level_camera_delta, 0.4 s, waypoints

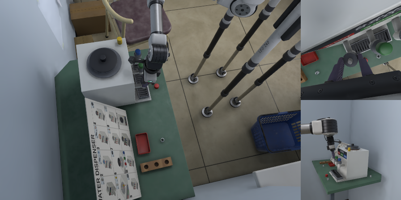R 18 943 448, -20 98 -4, -1 4 100, 37. Base. Camera 1121, 5 94 35, 100 -5 0

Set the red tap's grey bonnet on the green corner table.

R499497500505478501490 B500500500
